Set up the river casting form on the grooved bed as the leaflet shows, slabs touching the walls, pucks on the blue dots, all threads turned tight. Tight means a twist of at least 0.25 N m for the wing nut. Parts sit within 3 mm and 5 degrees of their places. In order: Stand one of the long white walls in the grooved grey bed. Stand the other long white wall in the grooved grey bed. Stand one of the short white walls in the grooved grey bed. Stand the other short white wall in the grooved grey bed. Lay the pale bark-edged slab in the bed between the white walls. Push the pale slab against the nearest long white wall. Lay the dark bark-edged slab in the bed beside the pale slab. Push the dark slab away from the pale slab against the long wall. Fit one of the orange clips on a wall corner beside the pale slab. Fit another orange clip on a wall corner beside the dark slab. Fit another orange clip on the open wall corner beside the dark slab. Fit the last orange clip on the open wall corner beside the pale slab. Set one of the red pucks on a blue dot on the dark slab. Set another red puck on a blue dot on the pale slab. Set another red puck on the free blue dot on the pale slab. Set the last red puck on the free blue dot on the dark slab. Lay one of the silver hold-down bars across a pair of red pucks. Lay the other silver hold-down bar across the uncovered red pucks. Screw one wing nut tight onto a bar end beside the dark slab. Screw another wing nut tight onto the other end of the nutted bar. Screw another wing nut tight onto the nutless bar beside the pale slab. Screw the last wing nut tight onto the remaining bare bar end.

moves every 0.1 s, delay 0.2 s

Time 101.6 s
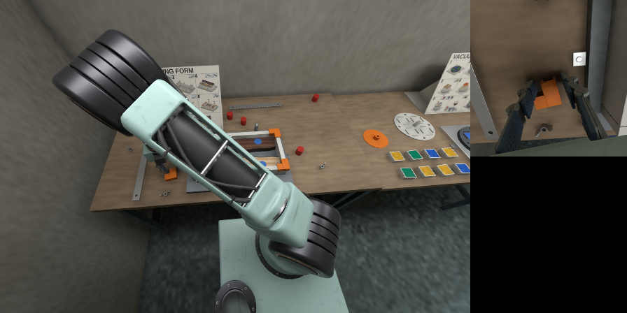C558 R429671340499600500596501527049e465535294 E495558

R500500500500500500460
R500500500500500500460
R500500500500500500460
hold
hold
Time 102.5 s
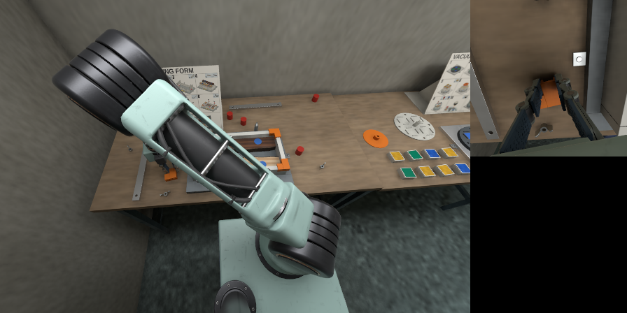C558 R429671340499600500596501527026e465535294 E495558

R501474500
R502462499500502500500
R506457497500510499500
R513455495500521499500
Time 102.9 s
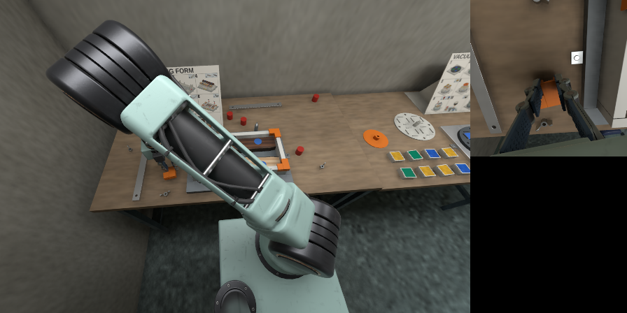C558 R429664340499600500596501527026e469529291 E495558

R521465493500531500500
R525481492499537500500e510484480
R527494492499540499500
R527499492500541499500
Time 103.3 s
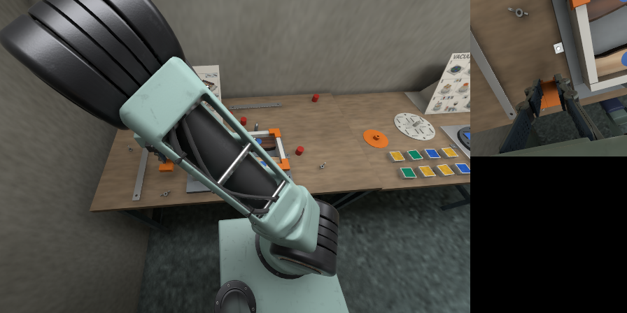C558 R436647337499600501600501492026e475519282 E495558

R528500491500541499500
R528501491500541499500
R528501491500541499500
R528500491500541500500
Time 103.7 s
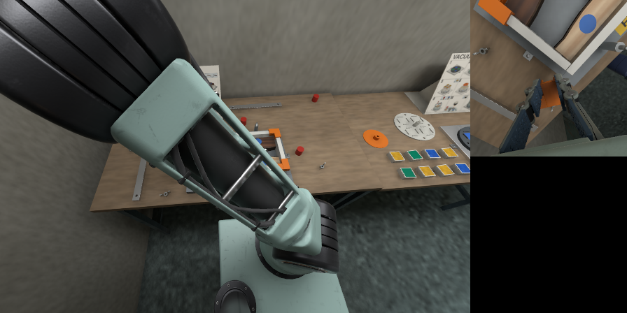C558 R448647334499600500576500436026e478516276 E495558

R526500492500539500500
R524502492500536499500
R517508494500526499500e495503494
R508514497500513499500e490507501
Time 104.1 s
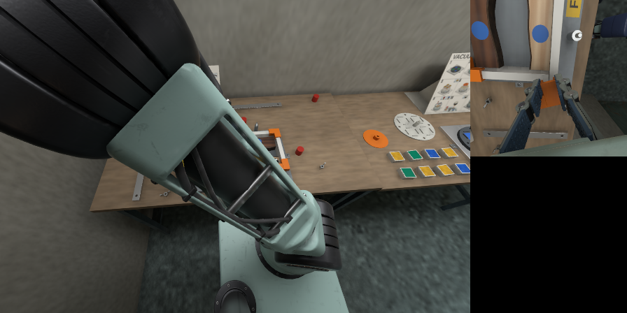C558 R458647330499600500533500406026e480514273 E495558

R503513500e491507504
R501507500500500500500e496503503
Re500501501
hold
